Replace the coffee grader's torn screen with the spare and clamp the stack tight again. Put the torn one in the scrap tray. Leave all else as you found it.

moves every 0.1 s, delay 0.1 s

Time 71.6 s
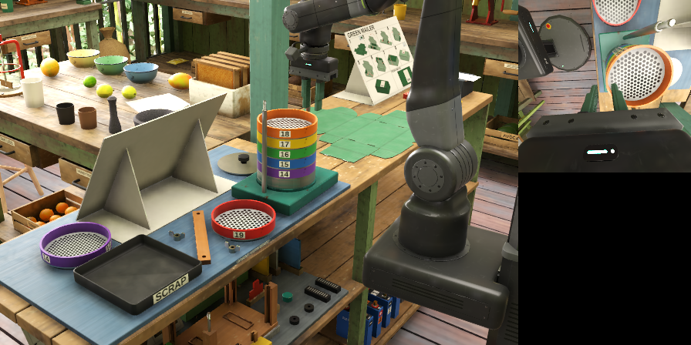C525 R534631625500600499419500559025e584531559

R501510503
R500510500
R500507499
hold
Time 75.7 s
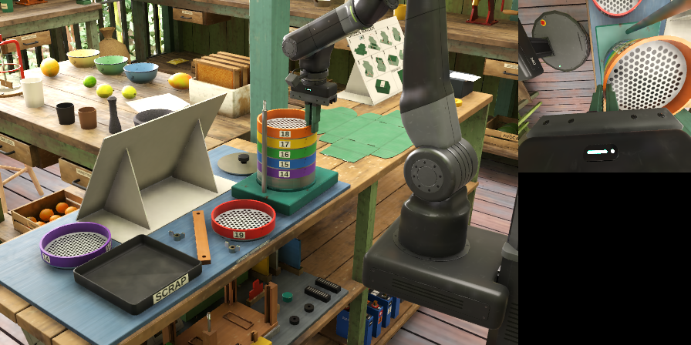C525 R534648627500600500419500559005e576533567

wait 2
R500496499
R500492499
R500487500
R503484498
R511483490
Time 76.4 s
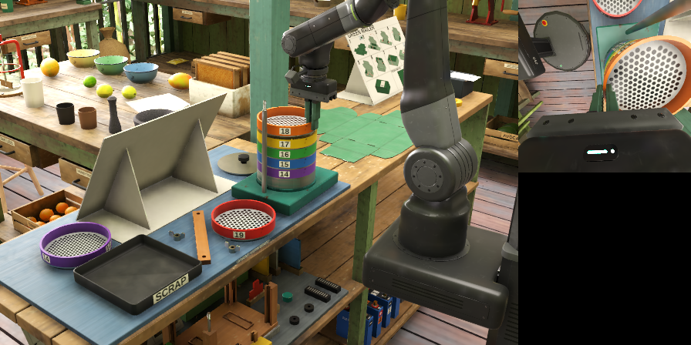C525 R534645627500600499419501559005e577533565

R520485479
R524487468
R522489461
R514492455
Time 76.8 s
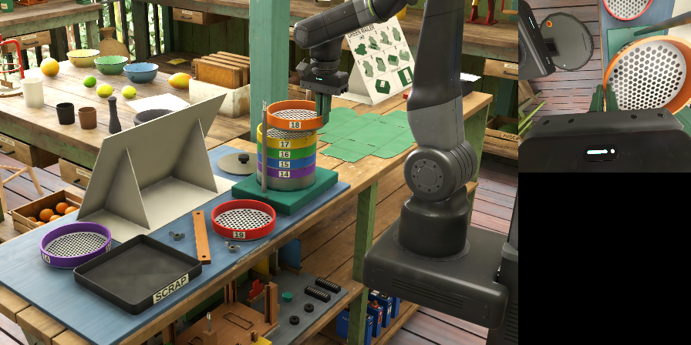C525 R541639618500600500419500559005e588530556

R504496452
R492501451
R482506452
R473513457
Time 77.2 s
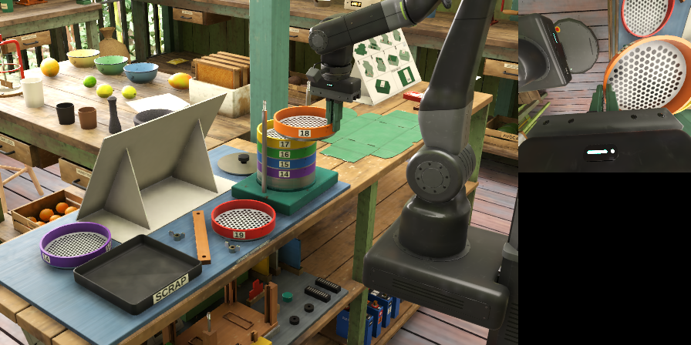C525 R543637598500600500419500559005e602530545

R466519463
R462526471
R460531479
R459535486
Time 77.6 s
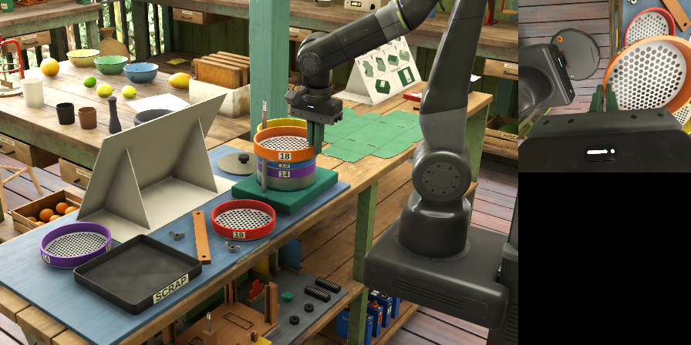C525 R530645581501600500419501558005e595530549

R461536492
R465535498
R470533501
R476529502
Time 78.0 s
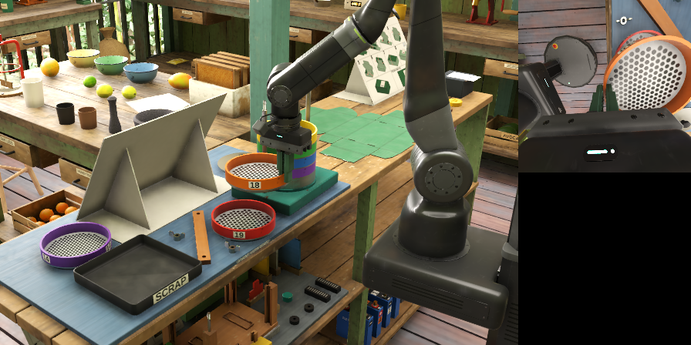C525 R513661577501600500419501559005e569533553

R483524503
R491519502
R498515501
R501510500
